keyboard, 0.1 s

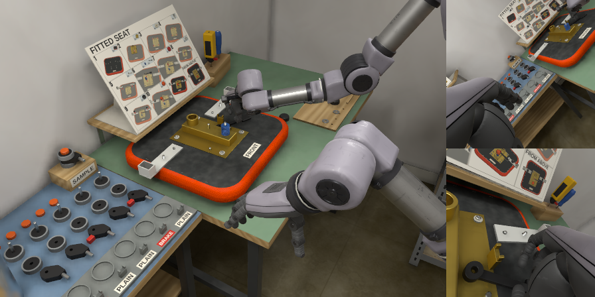R 14 814 1209, -2 100 3, -30 -3 95, 13, tips 15 27 108, 23 66 109, 5 44 74, -11 40 66, -27 38 59. L 68 568 481, -6 100 -6, 72 0 -70, 96, tips 15 12 123, 26 -105 124, 5 -106 125, -16 -106 122, -40 -102 103. Base. Camera 893, -2 62 79, 100 3 0

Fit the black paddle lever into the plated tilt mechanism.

R> f8 x1
